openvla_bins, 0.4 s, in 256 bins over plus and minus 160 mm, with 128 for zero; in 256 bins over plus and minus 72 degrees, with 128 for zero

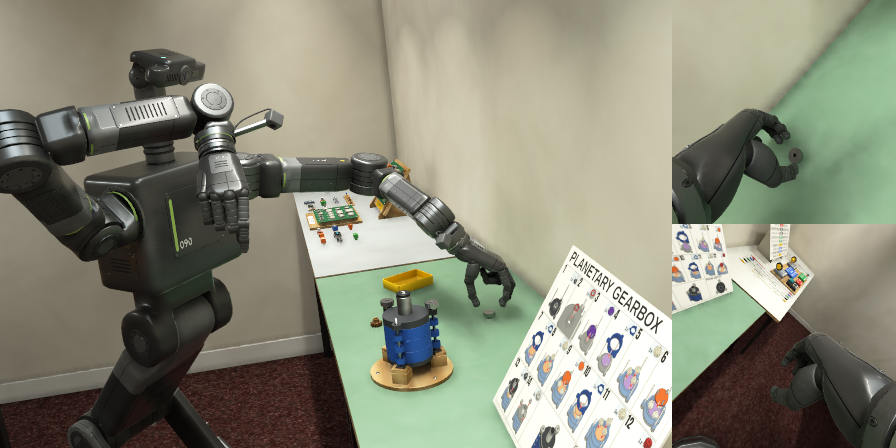R -146 24 1103, 12 96 24, 21 21 -95, 21, tips 15 22 124, 15 72 126, 6 44 74, -10 40 66, -22 39 59. L 339 169 1567, 12 96 24, -98 8 18, 41, tips 15 -19 125, 24 -75 126, 6 -75 126, -10 -40 66, -21 -39 59. Base. Camera 628, -12 -96 -24

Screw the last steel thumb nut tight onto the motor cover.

128 128 128 128 128 128 57 128 128 128 128 128 128 128 128 128 128 128 128 128 128 128 130 143 132 128 128 128 56 128 122 128 128 134 128 128 134 128 128 128 128 128 128 128 128 128 128
